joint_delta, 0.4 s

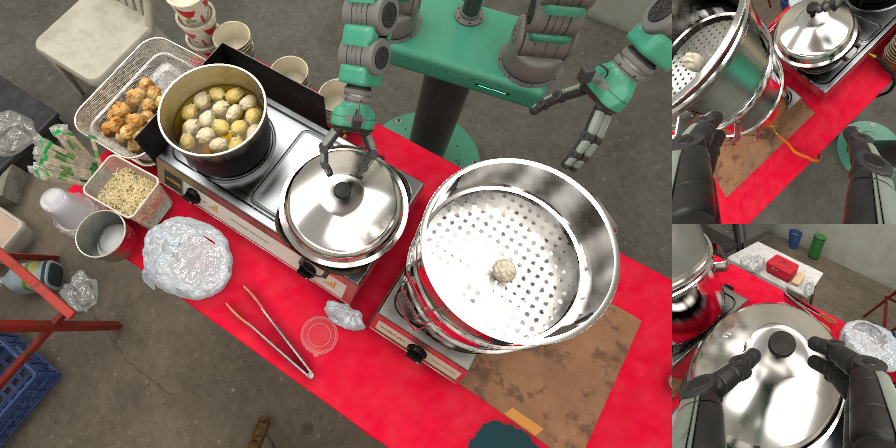R joints -11 2 2 32 27 -2 44, 658 -107 287, 75 13 -64, 34 -92 21, 51, tips 0 -34 145, 12 34 146, -12 34 146. L joints 14 -3 15 27 -3 19 16, 497 258 413, 48 -34 -81, -80 -54 -24, 126, tips 0 75 145, 12 -74 147, -12 -74 147. Camera 1058 78 1135, -31 -17 -94, -40 92 -4

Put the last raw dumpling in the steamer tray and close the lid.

R489522522496483480487499t500500501i500499500m500499500
